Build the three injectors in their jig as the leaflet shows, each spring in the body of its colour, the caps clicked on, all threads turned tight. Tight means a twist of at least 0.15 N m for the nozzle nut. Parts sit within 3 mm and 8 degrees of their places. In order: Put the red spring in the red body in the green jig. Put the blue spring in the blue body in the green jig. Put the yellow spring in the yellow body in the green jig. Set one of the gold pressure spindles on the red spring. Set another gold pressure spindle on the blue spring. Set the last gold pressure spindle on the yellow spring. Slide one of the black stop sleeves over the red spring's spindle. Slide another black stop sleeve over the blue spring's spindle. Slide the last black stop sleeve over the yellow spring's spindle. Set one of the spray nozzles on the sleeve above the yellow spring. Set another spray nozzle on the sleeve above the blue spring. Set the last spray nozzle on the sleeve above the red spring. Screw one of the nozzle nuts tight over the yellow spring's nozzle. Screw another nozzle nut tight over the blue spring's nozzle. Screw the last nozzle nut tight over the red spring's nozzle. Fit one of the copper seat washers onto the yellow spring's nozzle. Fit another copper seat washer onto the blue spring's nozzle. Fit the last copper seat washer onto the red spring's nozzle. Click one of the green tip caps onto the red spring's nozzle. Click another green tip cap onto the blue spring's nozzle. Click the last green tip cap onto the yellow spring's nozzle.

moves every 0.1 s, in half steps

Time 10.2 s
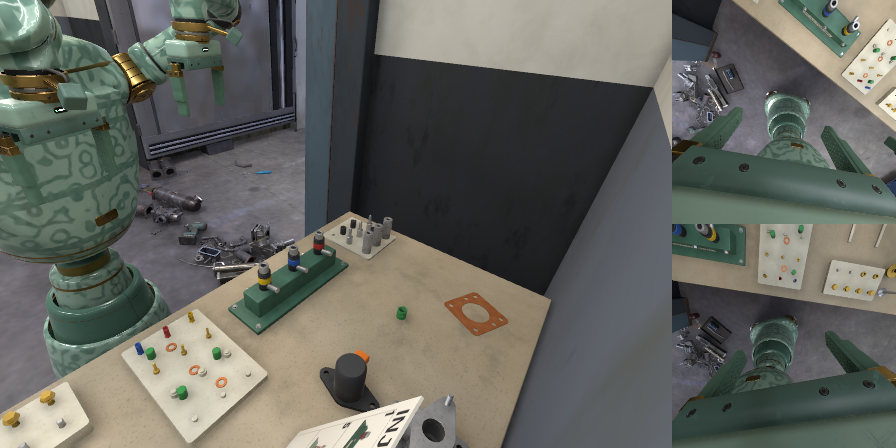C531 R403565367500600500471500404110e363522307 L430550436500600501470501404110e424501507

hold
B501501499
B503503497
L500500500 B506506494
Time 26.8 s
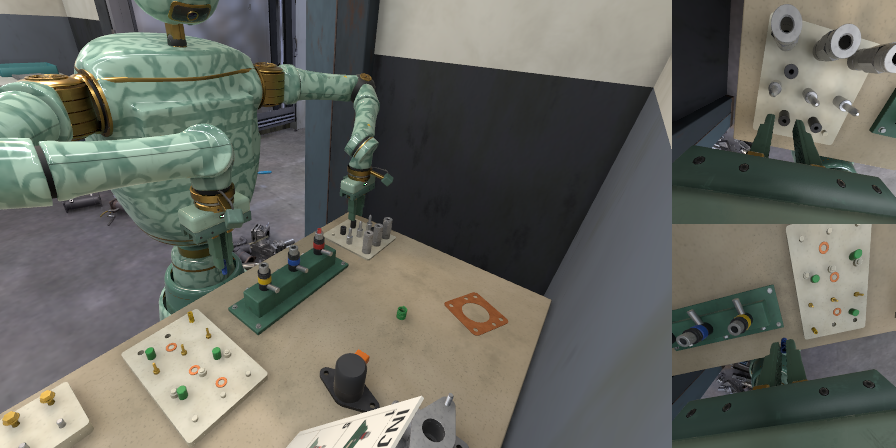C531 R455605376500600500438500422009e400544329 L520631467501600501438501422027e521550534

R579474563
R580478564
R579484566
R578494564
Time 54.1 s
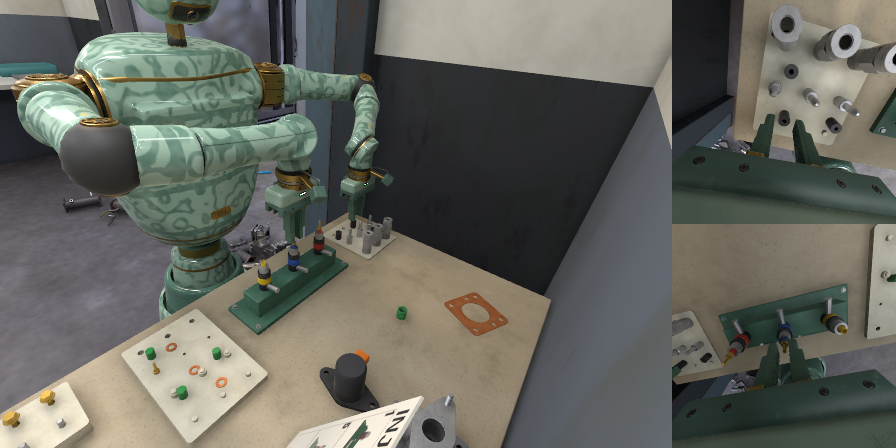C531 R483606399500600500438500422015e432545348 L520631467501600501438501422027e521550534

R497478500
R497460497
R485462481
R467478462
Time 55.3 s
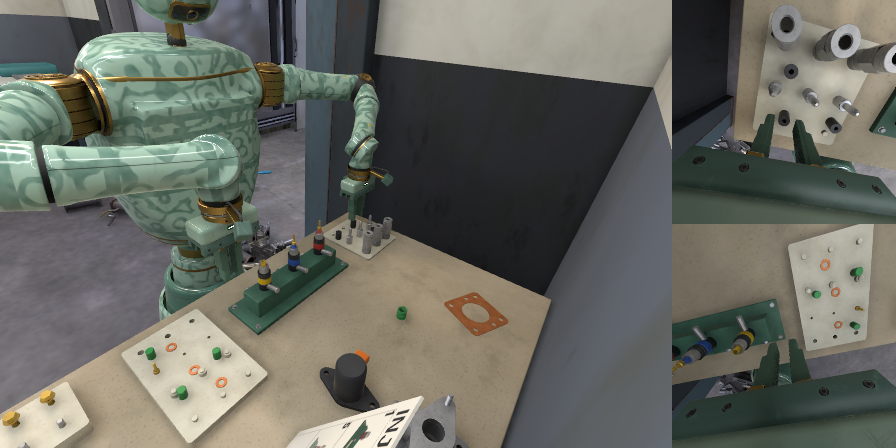C531 R456609367501600500438501422015e395545327 L520631467501600501438501422027e521550534

R438536426
R438538426
R437540428
R438542429
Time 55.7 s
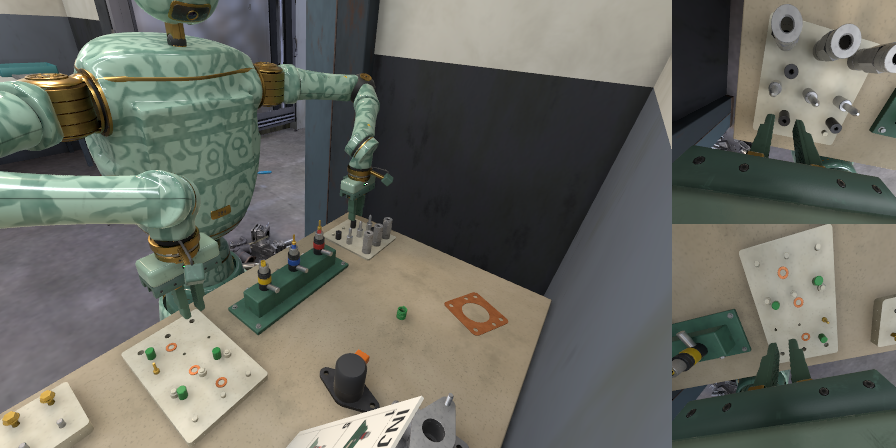C531 R443617351501600500438500422015e376547325 L520631467501600501438501422027e521550534

R442546433
R448548439
R463540458
R479530475
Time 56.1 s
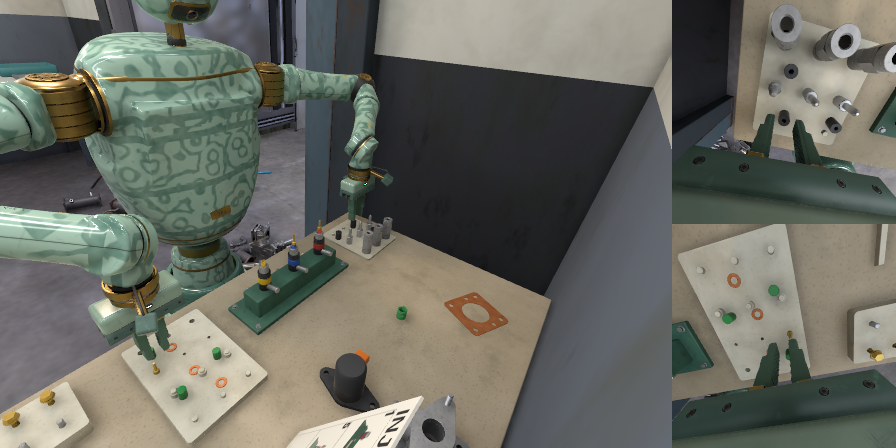C531 R433627339500600500438500422015e364550326 L520631467501600501438501422027e521550534

R493514490
R497504497
hold
hold
R500508503
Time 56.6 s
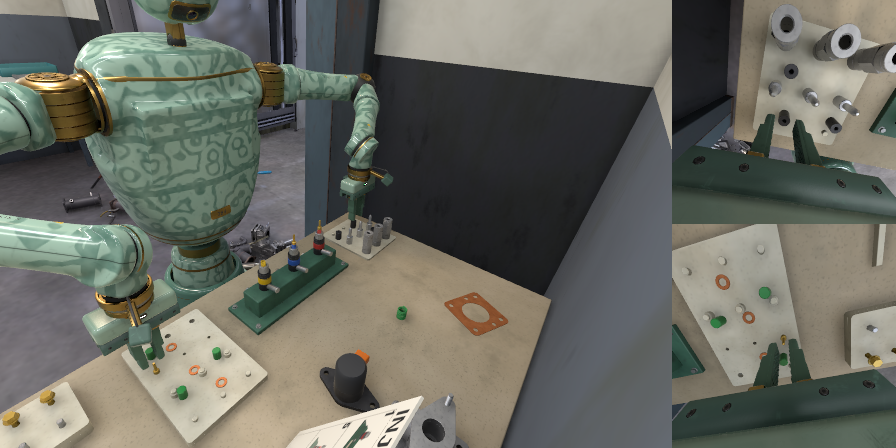C531 R432629337500600500438500422015e363551326 L520631467501600501438501422027e521550534

R500516503
R499520501
R499518501
R499516501
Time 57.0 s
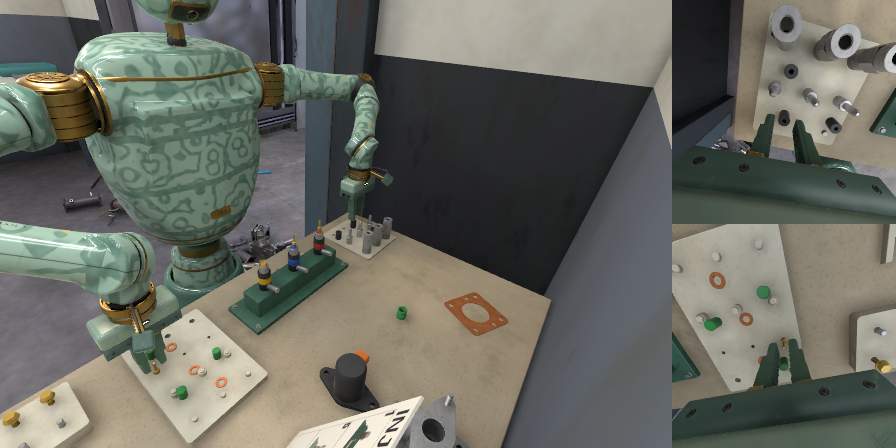C531 R432633337500600500438500422015e364552326 L520631467501600501438501422027e521550534

R500510500
hold
R500500500
R500500500500500500485
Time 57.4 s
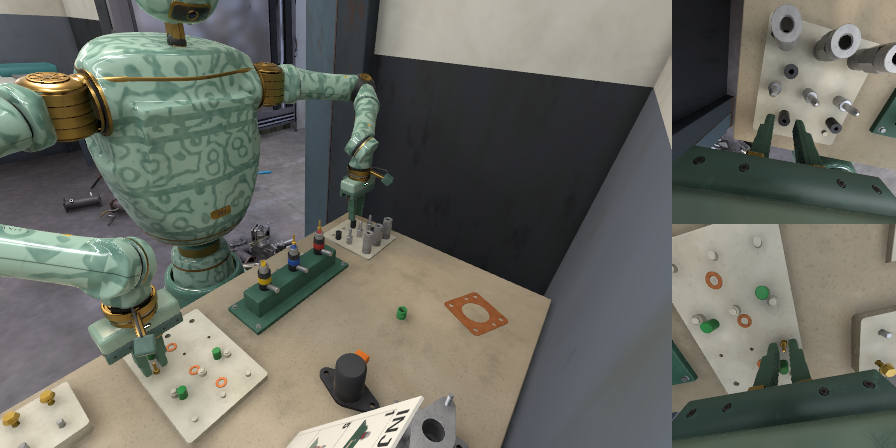C531 R432634337500600500438500422015e365553326 L520631467501600501438501422027e521550534

hold
hold
hold
R499496501
R499478501
